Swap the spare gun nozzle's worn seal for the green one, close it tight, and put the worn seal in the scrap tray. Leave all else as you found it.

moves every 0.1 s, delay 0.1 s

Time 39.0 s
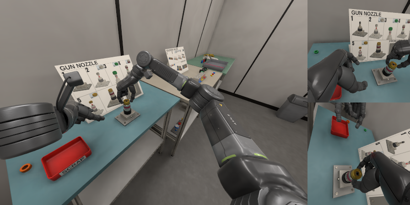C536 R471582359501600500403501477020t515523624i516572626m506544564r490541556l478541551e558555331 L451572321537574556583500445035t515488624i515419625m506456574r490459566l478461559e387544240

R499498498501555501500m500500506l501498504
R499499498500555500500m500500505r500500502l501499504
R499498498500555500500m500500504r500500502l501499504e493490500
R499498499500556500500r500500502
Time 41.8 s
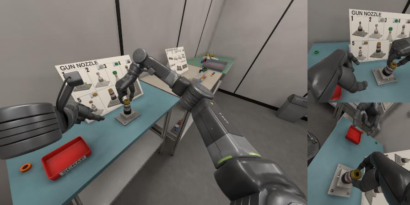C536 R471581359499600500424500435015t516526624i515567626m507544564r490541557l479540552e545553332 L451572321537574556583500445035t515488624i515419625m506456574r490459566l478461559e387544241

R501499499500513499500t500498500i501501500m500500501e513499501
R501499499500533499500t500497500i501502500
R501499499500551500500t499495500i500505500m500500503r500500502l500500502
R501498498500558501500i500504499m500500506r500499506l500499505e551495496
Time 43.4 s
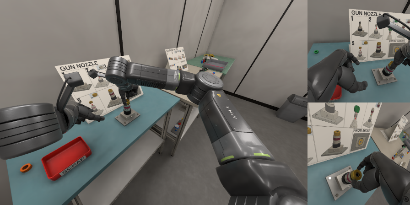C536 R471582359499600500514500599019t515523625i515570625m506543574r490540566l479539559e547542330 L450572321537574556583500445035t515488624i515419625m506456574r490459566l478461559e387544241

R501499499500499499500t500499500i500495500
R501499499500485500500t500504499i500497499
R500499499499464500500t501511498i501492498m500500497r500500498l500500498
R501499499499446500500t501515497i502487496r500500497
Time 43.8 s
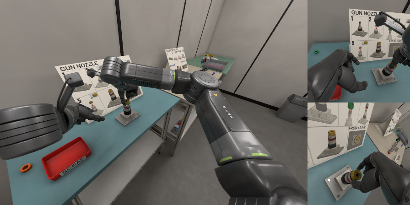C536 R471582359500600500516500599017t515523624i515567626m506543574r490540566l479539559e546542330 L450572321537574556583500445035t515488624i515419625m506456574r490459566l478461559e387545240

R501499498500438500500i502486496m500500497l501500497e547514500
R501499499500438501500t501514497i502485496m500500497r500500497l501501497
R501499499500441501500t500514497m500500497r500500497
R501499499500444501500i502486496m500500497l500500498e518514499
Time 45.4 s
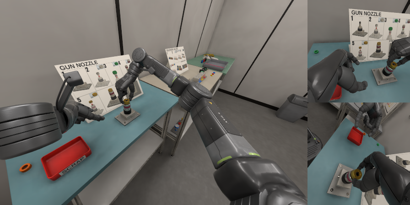C536 R471581359500600500426500433015t515527624i515568626m506544563r490542556l478542551e544553331 L451571321537574556583500445035t515488624i515419625m506456574r490459566l478461559e387544240

R501499499500501500500t500502500i500498500r500499500
R501499499500502500500t500499500i500501500r500499500
R501499499500503500500t500499500i500501500r500499500
R500499499500509500500t500498500i500501500
R500499499500529500500t500497500i500502500
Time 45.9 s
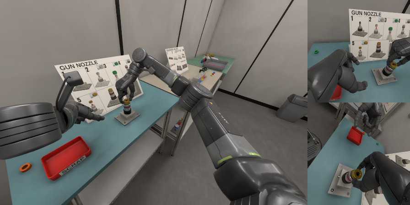C536 R471581359500600500424500435017t515525624i515570626m506544563r490542556l478542551e545553331 L451571321537574556583500445035t515488624i515419625m506456574r490459566l478461559e387544240

R501499499500548499500t500496500i500504500m500499503r500499502l500499501
R501499499500558500500i500503500m500500506r500499504l501497503e551497497
R500498498501557501500m500498507l500499504
R499498498501556501500m500500506r500500506l500499503
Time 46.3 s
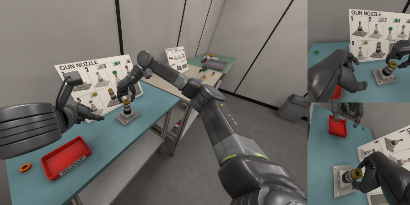C536 R471581359501600500402501481022t514522624i515573626m506544566r490541558l478541552e559554331 L451571321537574556583500445035t515488624i515419625m506456574r490459566l478461559e387544240

R499498498500556501500t501499500m500500505r500500505l500501504
R499499498500555501500m500500502l501499505
R499499498500554501500m500500502r500500502e490492501
R499498498500555500500m500500502r500500502
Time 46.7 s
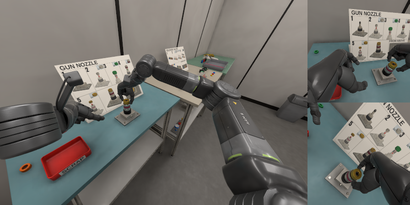C536 R471581359501600500415501553023t515521624i515574626m506543572r490540564l478540557e567549330 L450571321537574556583500445035t515488624i515419625m506456574r490459566l478461559e387544240

R499498499500559500500
R500498499500562499500t500505500i501493500
R500499499500563499500e448488500
R500498498501552499500i500493499e454485497
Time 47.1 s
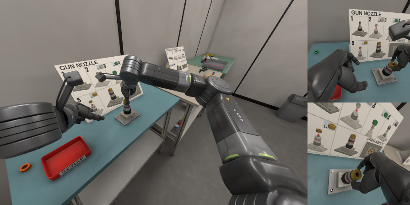C536 R471581359500600499475501597022t515521624i515573626m506543574r490540566l479539559e556545331 L451571321537574556583500445035t515488624i515419625m506456574r490459566l478461559e387544240

R500498498501530499500t500499500i500493500e472485496
R500498499500510499500t501502499i500497499
R501499499499500499500t501508498i501491498m500500499r500500499l500500499
R501499499499487500500t501514497i501487496m500500497r500500497l500500497
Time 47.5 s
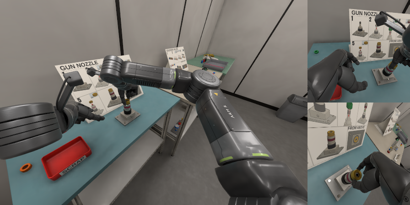C536 R471581359500600500522500598017t515523624i515567626m506543574r490540566l479539559e545541330 L451572321537574556583500445035t515488624i515419625m506456574r490459566l478461559e387544240

R500499498500466500500t501515497i502486496l501500497e529504502
R501499498500447500500t501515497i502485496m500500497r500500497
R501499498500439500500m500500497r500500497l501501497
R501499499500439500500m500500497
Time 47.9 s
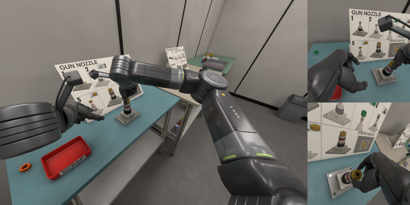C536 R471581359501600500483500599015t515525624i515567625m506543571r491540563l479539557e555542330 L451571321537574556583500445035t515488624i515419625m506456574r490459566l478461559e387544240

R501499499500442501500t500513497m500500497r500500497
R501499499500444501500t499513497m500500497r499500497l500500498
R501499499499445501500
R501499499500445500500m500500497r500501497l500500498
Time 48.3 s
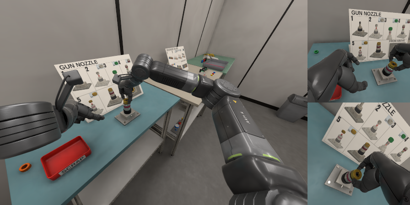C536 R471581358501600500419500559014t516526624i515567626m507543567r490540559l479540554e567549330 L451571321537574556583500445035t515488624i515419625m506456574r490459566l478461559e387544240

R501499499500444500500e483512503
R501499499499444500500
R501499500499441500500m500501498r499501499l500501499
R501499499499439500500t499511497e443497502
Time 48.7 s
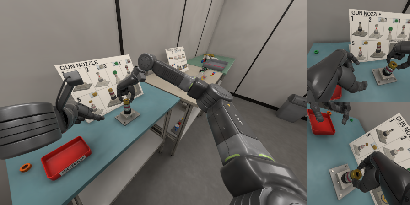C536 R471581359501600501401501489014t515526624i515567626m507543565r491541557l479540552e561554331 L451571321537574556583500445035t515488624i515419625m506456574r490459566l478461559e387544240

R501499499499452501500t499505499i501492498m500500499r500501500
R501499499499475500500t500499500i500501500m500499501r501499500l500499501
R501499499500494500500
R502499499500501499500t500498500i500501500
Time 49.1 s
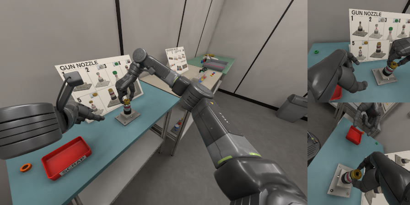C536 R471581359499600500424499434016t516525624i514568626m507544563r490542557l478541551e545553332 L451572321537574556583500445035t515488624i515419625m506456574r490459566l478461559e387544240

R501499499500517499500t500498500i500501500
R501499499500538499500t500496500i500502500e538502501
R501499499500554500500i501505499m500500504r499500503l501500502
R501498498500558501500i501503499m500500506r500499504l500501504e548493496
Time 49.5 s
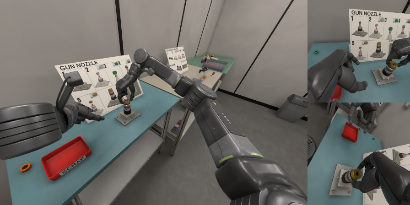C536 R471581359501600501412501452019t516523624i514571626m507543564r491541557l478540552e552553332 L451572321537574556583500445035t515488624i515419625m506456574r490459566l478461559e387544240

R500498498500557501500m500500506r499500507l501499505
R499498498500555501500m500500506r500500505l500499502
R499498498500552501500r500500502l500500502
R499499498500553501500r500500502l500500502
